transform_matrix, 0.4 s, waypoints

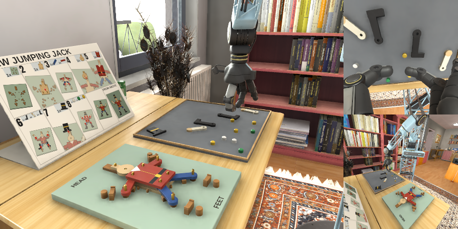R 426 -306 73, -2 -1 -100, -79 -61 2, 26, tips 0 -30 158, 30 124 157, 0 20 160, -30 124 157. Base. Camera 931 579 421, -25 -90 -35, -96 28 -1
matrix: 0.614 -0.789 -0.016 0.426 -0.789 -0.614 -0.014 -0.306 0.001 0.021 -1.000 0.073; gripper: 0.026; thumb: 0.000 -0.030 0.158; index: 0.030 0.124 0.157; middle: 0.000 0.020 0.160; ring: -0.030 0.124 0.157
base: 0.000 0.000 0.000

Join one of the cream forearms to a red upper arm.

matrix: 0.590 -0.807 -0.021 0.351 -0.807 -0.590 -0.018 -0.363 0.002 0.028 -1.000 0.064; gripper: 0.019; thumb: 0.000 -0.024 0.158; middle: 0.000 0.018 0.160; ring: -0.030 0.125 0.157
